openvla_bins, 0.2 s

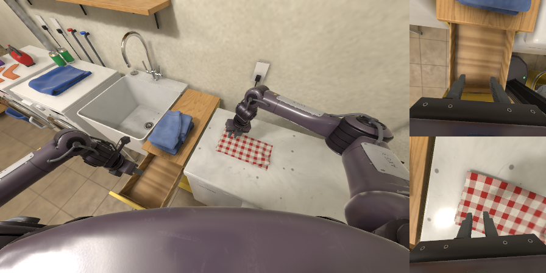R 149 -5 739, -10 47 88, 99 5 9, 22. L -317 154 623, 12 47 88, 92 28 -27, 50. Base. Head 0 56. Camera 1543, 0 -56 -83

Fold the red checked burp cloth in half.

128 128 128 128 128 128 51 134 124 131 128 130 131 117 128 128 132 128 128
